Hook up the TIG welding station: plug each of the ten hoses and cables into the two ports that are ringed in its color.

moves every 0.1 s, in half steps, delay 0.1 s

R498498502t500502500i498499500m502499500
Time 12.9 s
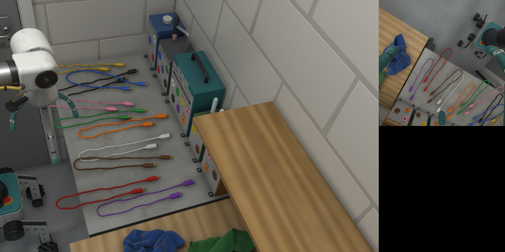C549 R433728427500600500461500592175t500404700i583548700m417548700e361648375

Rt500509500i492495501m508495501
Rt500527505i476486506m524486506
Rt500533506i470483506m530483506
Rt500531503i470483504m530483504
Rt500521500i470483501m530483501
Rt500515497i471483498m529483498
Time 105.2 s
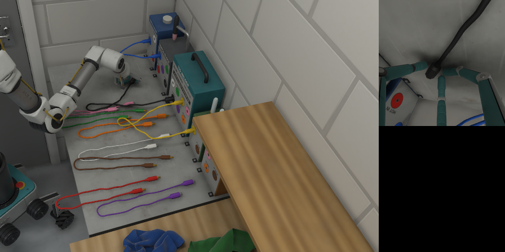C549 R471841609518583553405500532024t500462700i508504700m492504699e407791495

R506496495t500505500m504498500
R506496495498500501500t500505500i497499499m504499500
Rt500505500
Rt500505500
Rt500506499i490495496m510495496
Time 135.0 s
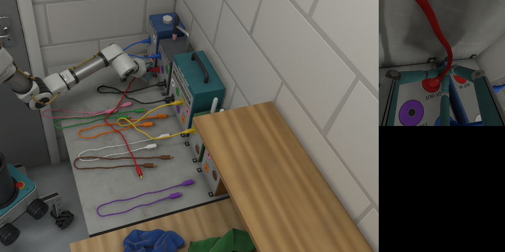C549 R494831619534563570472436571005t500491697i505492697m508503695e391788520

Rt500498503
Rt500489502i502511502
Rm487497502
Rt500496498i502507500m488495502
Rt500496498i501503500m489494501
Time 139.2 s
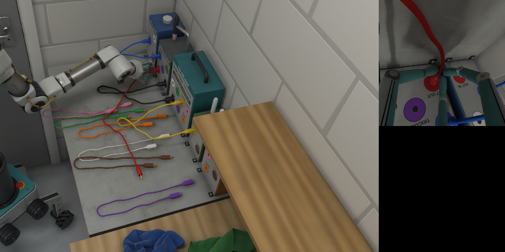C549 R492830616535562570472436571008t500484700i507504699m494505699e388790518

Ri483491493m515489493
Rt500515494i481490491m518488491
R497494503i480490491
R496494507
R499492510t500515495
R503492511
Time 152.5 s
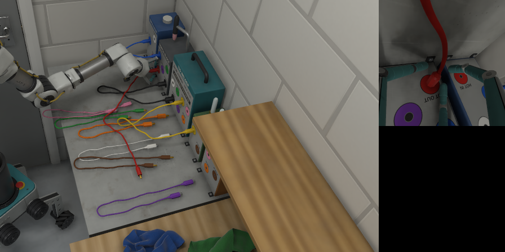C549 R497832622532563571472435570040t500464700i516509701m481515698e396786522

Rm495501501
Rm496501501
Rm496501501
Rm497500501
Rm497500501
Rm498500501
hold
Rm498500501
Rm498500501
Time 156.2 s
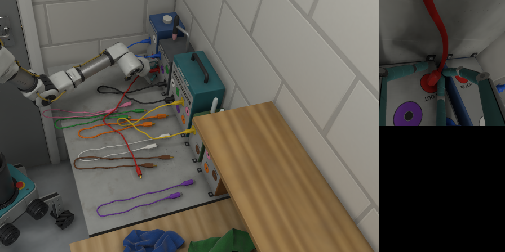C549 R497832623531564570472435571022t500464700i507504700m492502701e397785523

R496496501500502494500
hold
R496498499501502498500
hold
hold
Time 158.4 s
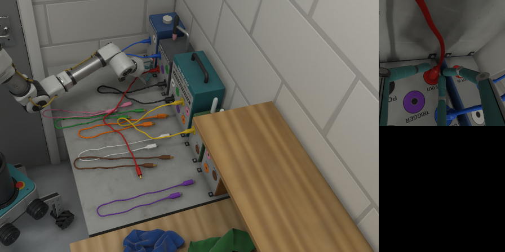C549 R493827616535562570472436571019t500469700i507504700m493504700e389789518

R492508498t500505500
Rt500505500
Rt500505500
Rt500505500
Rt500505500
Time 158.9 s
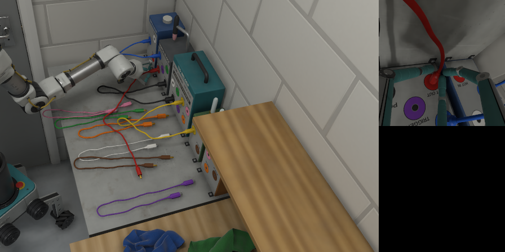C549 R492830616535562570472436571013t500477700i507504700m493505700e388790517

Rt500505500
Rt500505500
Rt500505500
Rt500504499i494497498m505496498
Rt500510496i486492494m513491494
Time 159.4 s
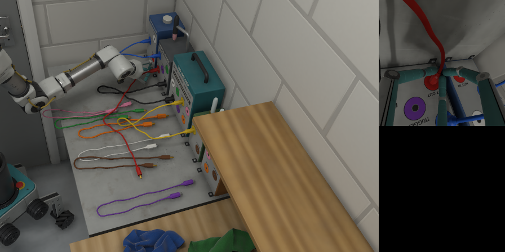C549 R492830616535562570472436571009t500484700i507504700m493505700e388790517

Rt500514495i482490492m517488492
Rt500515495i482490492m517489492
Rt500516494i480489490m519488491
R497496503i479489490
R498496506t500517494m519487490
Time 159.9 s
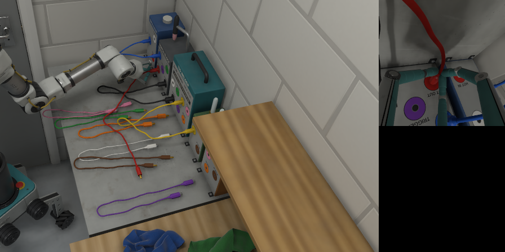C549 R492830616535562570472436571003t500486699i505502699m497503698e388790517

R500494508i478489490m519487490
R503494509m520487490e509494513
Rt500520492i475487487m522486488e507494511
Rt500522491i472485485m525484486
hold
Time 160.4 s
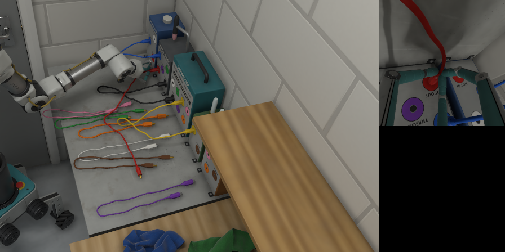C549 R491830617535562570472436571002t500487699i505502699m498503698e388790518

hold
R507496504
R511494505
R515494507
R517494507m525484486
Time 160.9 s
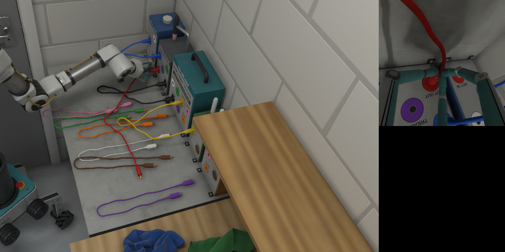C549 R492830617535563570472436571002t500487698i505502698m498503698e388789519

hold
R515492505
hold
hold
R515490500
R515488500
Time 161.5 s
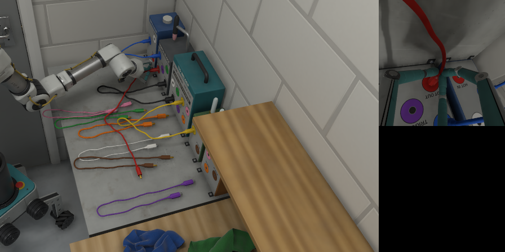C549 R492830617534563570472436572002t500487698i505502699m498503698e389789519

R518488501
R520488504
R524488505i471485485
R525488507
hold
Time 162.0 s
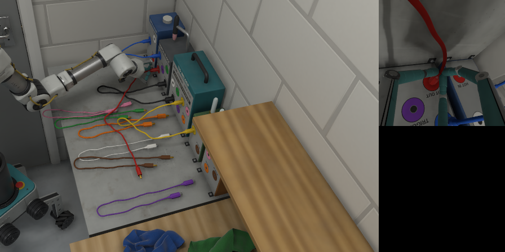C549 R493830617534563570472436572003t500487698i507502699m500503697e390789519

hold
hold
hold
R515486505
R517484505
R519484506
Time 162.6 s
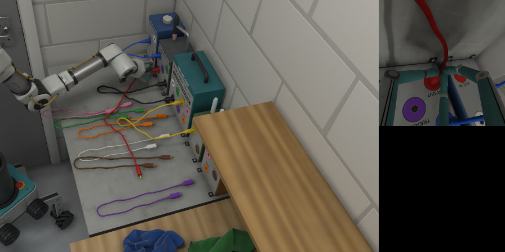C549 R493830617534563569473436572004t500488697i510501700m503503697e391788519

R522484509
R526484510
R524488511
R522488511
hold
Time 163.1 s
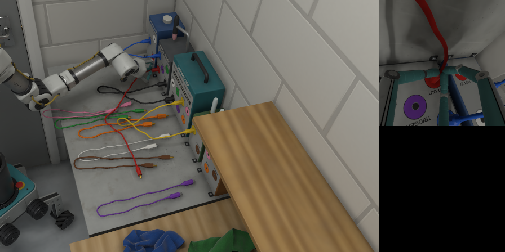C549 R494829617534564569473436572005t500488697i510501700m504503696e392788520

hold
hold
R513490506
R501492502
R496494501
R490494497
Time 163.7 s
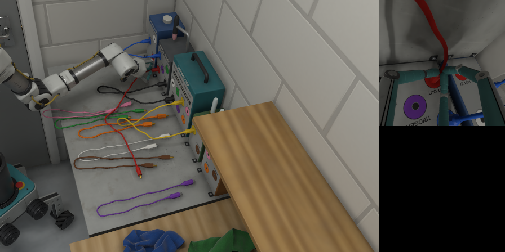C549 R494829617534563569473436572005t500488697i510501700m504503696e392788519

R490494497
hold
hold
hold
Rt500492500i498503499m489502503
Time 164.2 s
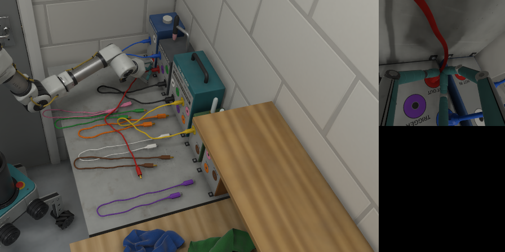C549 R494829617535562570472436571003t500489697i509501700m503502697e390789518

Rt500494499
Rt500495498
R496498499t500492500
Rt500487502
Rt500485503
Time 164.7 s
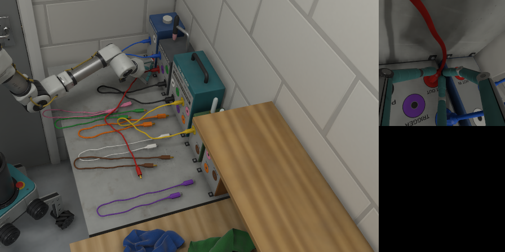C549 R493829617535562570472436571012t500479696i507504699m493504699e390789518

Rt500489503
Rt500494502
hold
Rt500499500
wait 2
R494478486
R485460473500502500500e485504495
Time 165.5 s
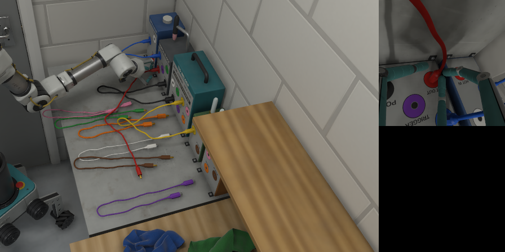C549 R493829617535562570472436571022t500465699i507504699m493504699e390789518

R458442460495510503500e451508498
R431430452488520505500e433512492
R433408446486528506500e448512491
R455384441484534506500e478504497
R479368437483536507500e502492520
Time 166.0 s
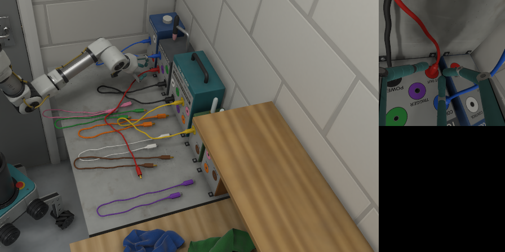C549 R486819609539566564479439576022t500465699i507504699m492504699e381791517

R496366430481538507500e515480540
R503380413481538509500
R506398395481540509500
R510430378481538509500
R512456364481538509500
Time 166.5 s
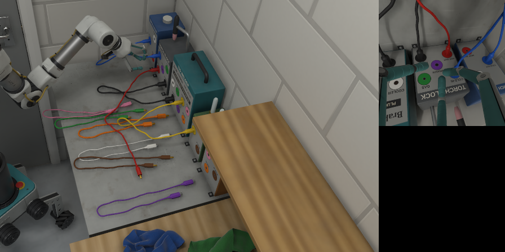C549 R485796593550575544502448585022t500464699i507504699m492504699e382789522

R514478358481536507500
R513488353481536507500
R513494353481536507500
R515494354483536507500e516502494
R515496354483534507500e518500497
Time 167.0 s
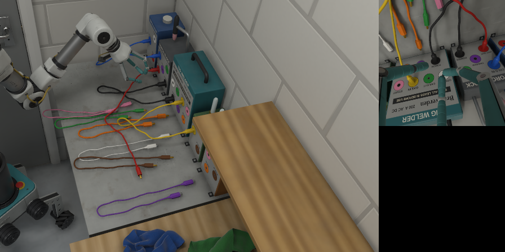C549 R489791564554581522526459588022t500465699i507504699m492504699e385789521

R515496354483534507500
R515496354481534507500
R515496352481534507500
R517496353481536507500e533494495
R517500353481536507500e525486514
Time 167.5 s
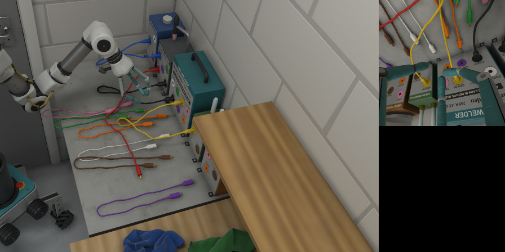C549 R492791533552585500548471583022t500465699i507504699m492504699e389790518

R515512358481536509500e514482531
R513534366481538509500e512490514
R512566384481538509500e502504492
R510596403481538509500
R509618421481536507500
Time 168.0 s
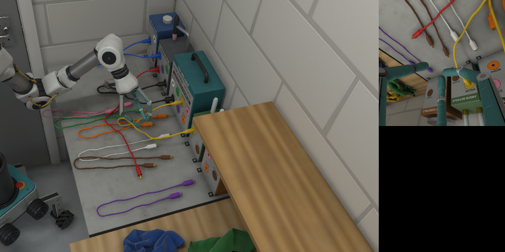C549 R495796504544587478568484571022t500465699i507504699m492504699e392788520

R508630433481534507500
R508634440481534507500
R508628446484532506500
R506608454486526504500
R504584466489520503500
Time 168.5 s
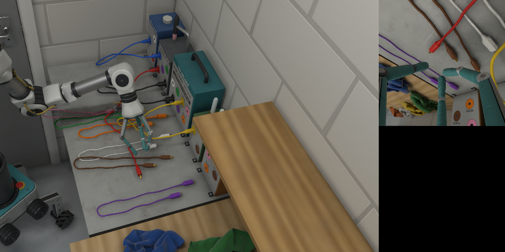C549 R497820489531585457584496554022t500465699i507504699m492504699e390791514

R501552477
hold
hold
hold
hold
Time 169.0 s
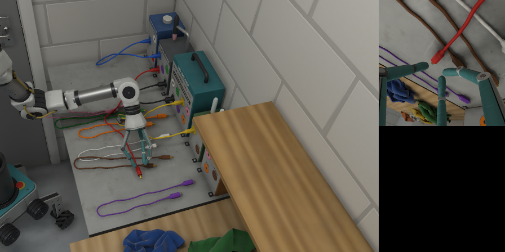C549 R498832484526583450589500546022t500465699i507504699m492504699e391792511

R496510499506500502500
R495522496509498505500
R493534496511498505500
R493538496509496505500
R494538498
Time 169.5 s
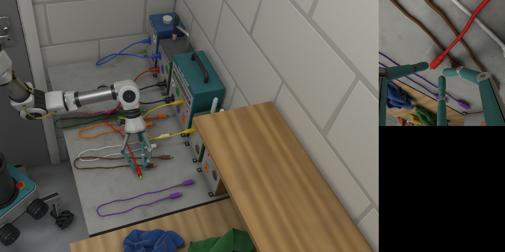C549 R497836484525585454588500547022t500465699i507504699m492504699e391792511

R496534499
R496524499
hold
Ri506503503
Ri509505504
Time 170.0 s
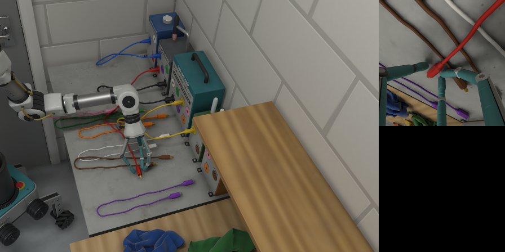C549 R497841484524586456588500548020t500465699i503502697m492504700e390793510

Ri511506504
Ri513507504
R499502502502500501500i513508504
R499502502507502504500i513508504
R501502502514504508500i513508504
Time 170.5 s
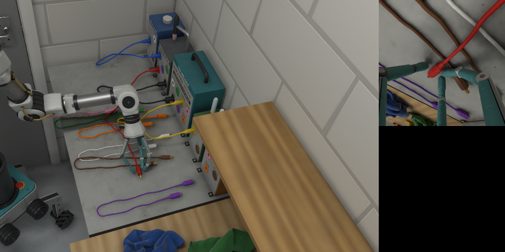C549 R497841484524587457588499548021t500465699i505503698m492504700e390793509

R503502503517504512500i513506504
R503502503519504512500i513505504
Ri513504504
Ri510502503
R498502501i509502503
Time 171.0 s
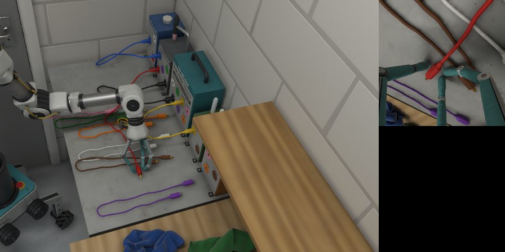C549 R497842484518592465589500546023t500465699i508505699m492504700e395791511

Ri507501503
Ri506500503
R498502501i505500503
hold
R494502498502500501500
R490502497i506502502
R487502496i507502502
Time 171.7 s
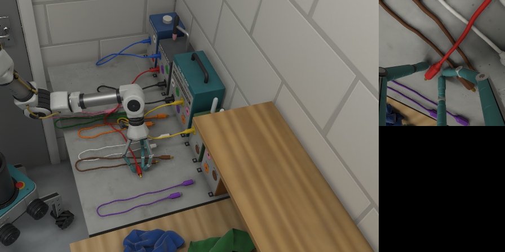C549 R497842485517592466589500546022t500465699i507504700m492504700e395791511

R487502496i508502502
Ri509500501
Ri509498501
Ri509496501
R494502500i509495502
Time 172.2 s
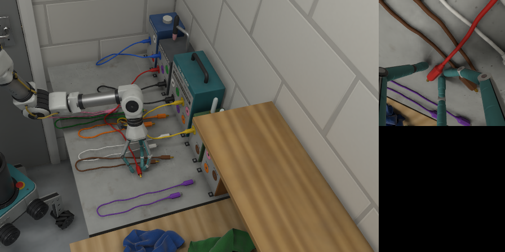C549 R496842484517593467589500546023t500465699i508506699m492504700e394791511

Ri507495503
Ri504495502
Rt500504500i502497502
Rt500506502i501500502
Rt500507501i501505502
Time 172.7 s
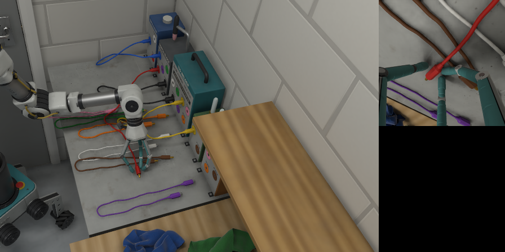C549 R496842485517593467589500546022t500465699i508500699m492504700e394791511

Rt500508501i502509503
Rt500510500i504512503
Rt500509499i507513502
Ri507509501
R500502500502500501500i510504501m501499500
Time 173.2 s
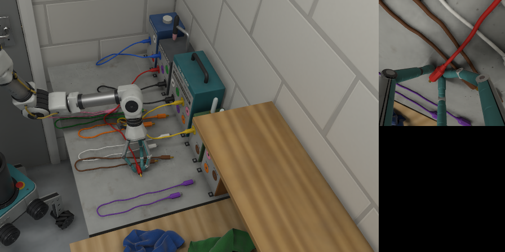C549 R495842484517593467589500546014t500478701i505508700m492505700e394791511

Rt500502500i511497502m501497500
R498500501i511494502m502496499
Ri509493503m502495499
hold
hold
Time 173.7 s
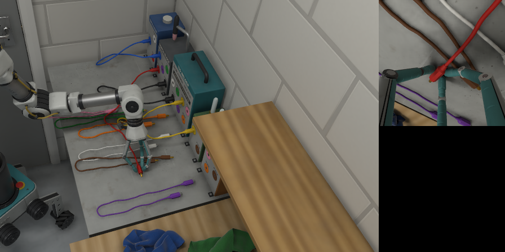C549 R496842484517593467589500545014t500479701i508506699m493505700e394791511

hold
Rt500511498i500498500m500501499
Rt500512498i500496500
Ri500495501
Rt500509498i501493501m500497499
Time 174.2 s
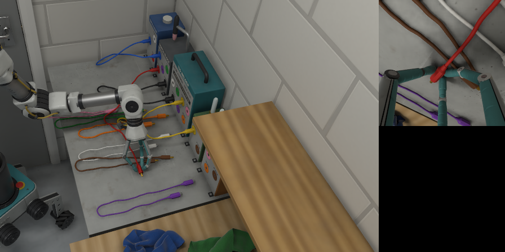C549 R495842484517593467589500545013t500481701i507507699m492507699e394791511

Rm501495499
Ri501494500m501493499
hold
hold
hold
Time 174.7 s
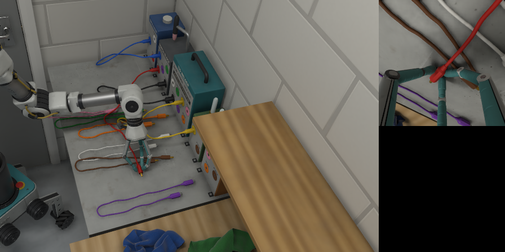C549 R495842485517593467589500546012t500481701i506507700m492505700e394791511

R497494497498500499500
R497486495
R497478495496500499500
R499472498m501498500
Rm502497500
Rm502496500
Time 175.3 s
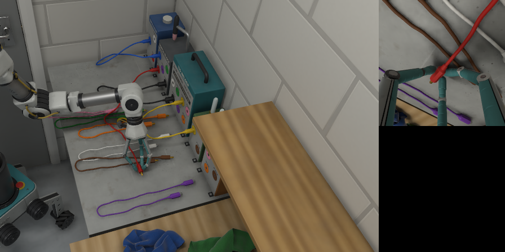C549 R495839484517592466589500546013t500481701i508507701m493506700e394791511

R498492499i499494499m502493499
Rm501492499
Rm500490498
hold
R496494499t500505498i496496499m502498499
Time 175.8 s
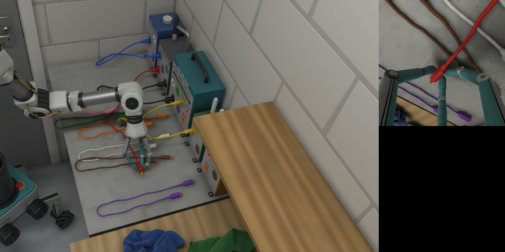C549 R495838484517592466589500546013t500481701i508506701m492505700e395791512

R496486501502500501500t500511496i492493496m509495496
R496478501t500524491i478485488m523486488
R496478501t500535485i465477478m535477478
Rt500538484i463474476m537473476
hold
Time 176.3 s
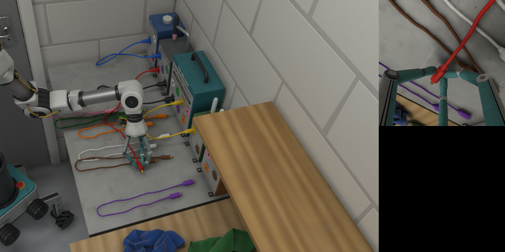C549 R495836484517593466589500546008t500483700i504507699m496506698e395791512

Rt500536485i465473477m535472477
hold
hold
R498476508498492499500
R495452515498484499500
R493420529497472497500m534471477
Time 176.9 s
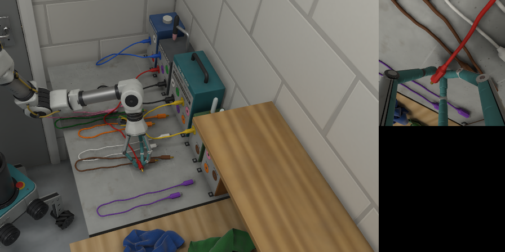C549 R495834485518593466588500547008t500483700i503506699m496506698e395791512

R490398541495462496500
R489382551493456496500
R487378557492452498500e501484538
R487384563492452498500i466473477m534470476e501478551
R486392573492450498500e496468570
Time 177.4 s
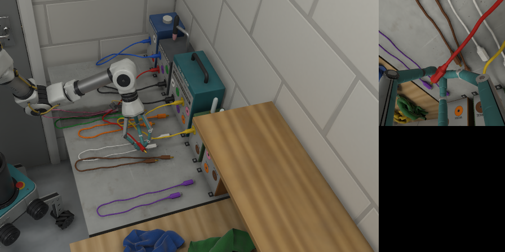C549 R495814494528591469572501569008t500483700i503506699m496505698e394790515

R485406585492452498500e493470565
R484420602492454498500e492472556
R484440616494458500500i467473478m534470477
R484458631496460501500
R483476639498462501500
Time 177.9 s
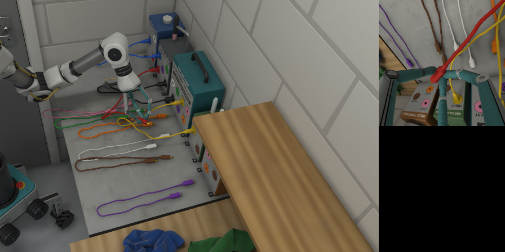C549 R493797513538589475547504588007t500483700i503506699m496505698e392785527

R484486643499464502500
R483492645499464502500e488486528
R483494645499464502500t500537484i468473478m533469477e493486523
R483498645499464502500
R483498645500464500500
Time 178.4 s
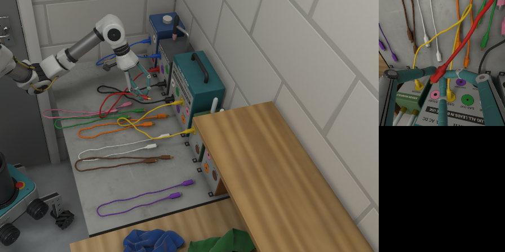C549 R491795542542589484524506597007t500482700i503506699m496505698e388781533

R483496645500464500500
R483496645500464500500
R484496643499466502500
R484496643499466502500i469473479m532469477
R483498645499464502500
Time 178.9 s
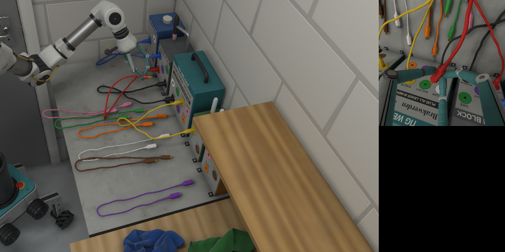C549 R488795572544590493500508600007t500482700i503505699m496505698e387777540

R485496646500464500500
R485496646500464500500e526464533
R486498644502464501500m531468477e536466526
R485510642499464502500
R486524638499464502500
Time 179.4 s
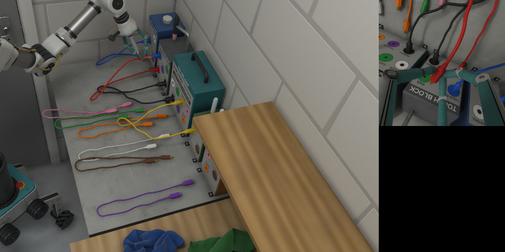C549 R486795601543590503476508597007t500482700i503505699m496504698e391770547

R486548629499470504500i470474480m531468478
R488572617500480506500
R489596599500490508500
R492612583500496508500
R493620571500498508500
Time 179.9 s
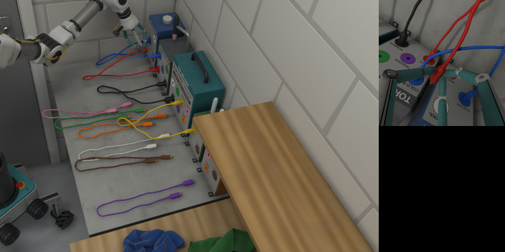C549 R484808626539592507461509592007t500482700i503505699m496504698e397761553

R494618561500500506500i471474481m530468478
R500596550500500506500
R506568535
R509538517
R505518504499500502500
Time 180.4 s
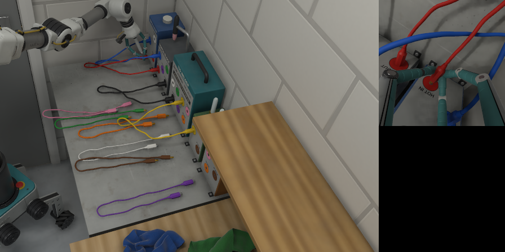C549 R484828637535593506461509592007t500481700i503504699m496504698e406747559

hold
Ri472474482m529467478
hold
hold
hold
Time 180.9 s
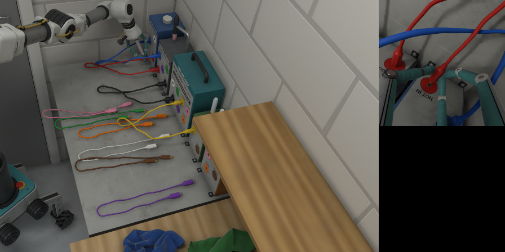C549 R485830638535594506461509592007t500481700i503504699m495503698e409739561

R499496498503496497500i474475482
R501498498504494495500
R504500501
R508496502501496496500
R511490505501498496500e519454512
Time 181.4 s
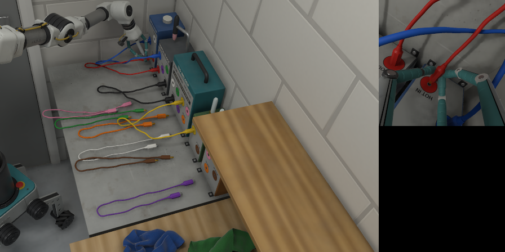C549 R486831639536593508459508591007t500481700i503504699m495503698e408742560

R510490503e515470507
R507496496i475475483m528467478e511490499
R502498492500500500500e507498498
R500498494
hold
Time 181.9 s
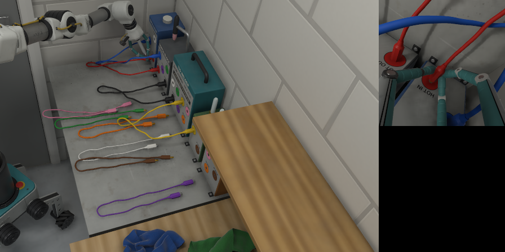C549 R488831640537592508458508591007t500481700i503504699m495503698e410737562

hold
Ri476475483
hold
R497494497t500547477i471472479m532465474
R498496501504498493500t500555471i461467470m542460464e503548476
R504494499507498483500t500553472i460466468m544459462
